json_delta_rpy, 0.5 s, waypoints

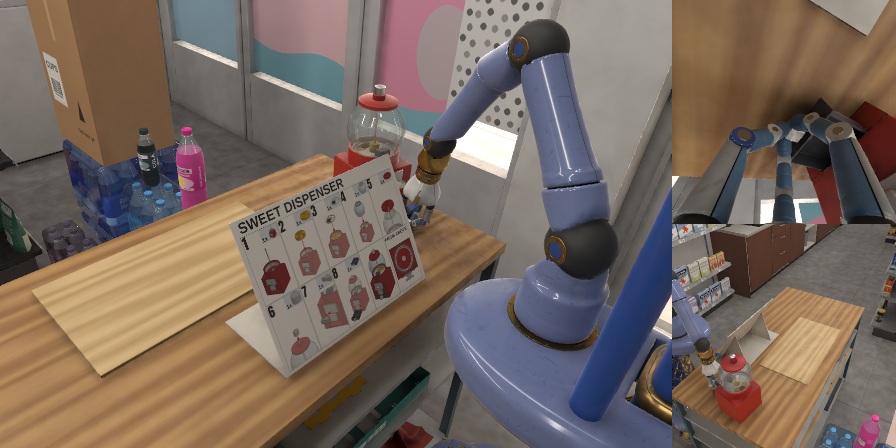R 482 -164 32, 17 -3 -99, 96 -21 17, 8, tips 0 -1 144, 15 9 146, -15 9 146. Base. Camera -85 806 766, 53 -63 -56, -74 -67 5

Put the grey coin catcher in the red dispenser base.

{"arm": {"position": {"x": 35.8, "y": -7.0, "z": -4.0}, "rotation": {"roll": -2.5, "pitch": -11.6, "yaw": 0.8}, "grip": 0.00, "thumb": {"thumb_x": 0.0, "thumb_y": 0.8, "thumb_z": 0.1}, "index": {"index_x": -15.8, "index_y": -3.1, "index_z": -7.9}, "middle": {"middle_x": 14.8, "middle_y": -2.9, "middle_z": -6.9}}}
